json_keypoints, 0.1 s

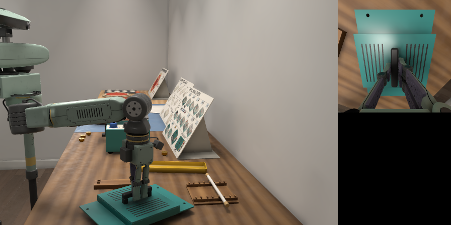R 833 -221 66, 0 0 -100, 85 -52 0, 15. Base. Camera 1209 -1002 473, -34 92 -20, 94 35 2
{"arm": {"points": [832.7, -220.7, 186.4, 818.0, -211.5, 66.4, 847.8, -229.9, 66.5]}, "base": [0.0, 0.0, 0.000]}

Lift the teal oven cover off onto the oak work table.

{"arm": {"points": [833.6, -220.5, 172.4, 822.3, -213.4, 52.4, 845.5, -227.7, 52.5]}, "base": [0.1, 0.1, 0.000]}
